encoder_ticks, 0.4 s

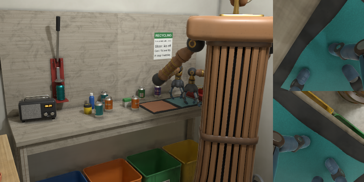R joints -4 50 -80 84 49 -93 -38, 509 235 17, 1 0 -100, -51 86 0, 49, tips 0 -36 178, 142 0 161, 0 33 177, -142 0 161. L joints 63 45 -83 95 45 -98 147, 649 359 18, 0 0 -100, 51 -86 0, 60, tips 0 40 179, 146 0 157, 0 -40 178, -146 0 157. Torso joints 515. Base. Camera -1853 336 739, 95 16 -26, 17 -99 1
1998,2618,1136,3001,2602,985,1620,49,0,-36,178,142,0,161,0,33,177,-142,0,161,2770,2559,1099,3133,2559,930,3715,60,0,40,179,146,0,157,0,-40,178,-146,0,157,515,0,0,2048

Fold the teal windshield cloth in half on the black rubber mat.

1998,2617,1135,2996,2601,989,1617,27,0,-24,174,136,0,166,0,18,171,-136,0,166,2768,2558,1099,3128,2557,933,3714,46,0,36,179,147,0,158,0,-35,179,-146,0,158,515,0,0,2048
